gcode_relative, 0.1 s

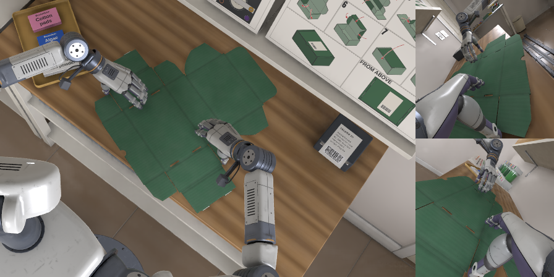R 553 -108 884, 4 20 -98, 20 96 20, 96, tips 15 -12 123, 21 106 124, 4 106 125, -13 107 122, -28 104 102. L 510 188 883, 5 -20 -98, -20 96 -21, 96, tips 15 13 123, 21 -106 124, 4 -106 125, -13 -107 122, -28 -104 102. Base. Camera 64 -320 2385, 31 15 -94, 60 -80 7

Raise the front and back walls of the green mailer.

T1 G91 G1 X3.0 Y-3.7 Z0.2
T2 G91 G1 X-11.7 Y-6.2 Z0.1
